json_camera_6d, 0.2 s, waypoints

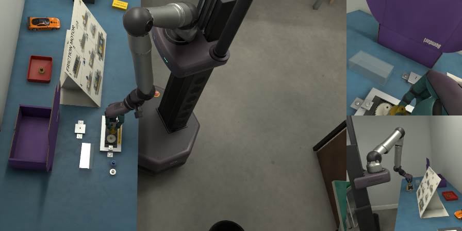R -256 53 1832, -18 72 67, -98 -7 -19, 1, tips 15 35 124, 16 56 126, 7 45 63, -10 42 56, -22 42 51. Base. Camera 1730, 20 -47 -86
{"arm": {"position": [-0.256, 0.053, 1.832], "rotation": [0.086, 0.692, -0.717, -0.980, -0.071, -0.186], "gripper": 0.001, "thumb": [0.015, 0.035, 0.124], "index": [0.016, 0.056, 0.126], "middle": [0.007, 0.045, 0.063], "ring": [-0.010, 0.042, 0.056], "little": [-0.022, 0.042, 0.051]}, "base": [0.000, 0.000, 0.000]}

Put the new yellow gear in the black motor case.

{"arm": {"position": [-0.259, 0.052, 1.832], "rotation": [0.086, 0.692, -0.717, -0.980, -0.072, -0.186], "gripper": 0.000, "thumb": [0.016, 0.045, 0.121], "index": [0.018, 0.045, 0.122], "middle": [0.007, 0.045, 0.063], "ring": [-0.011, 0.042, 0.056], "little": [-0.021, 0.042, 0.051]}, "base": [0.000, 0.000, 0.000]}
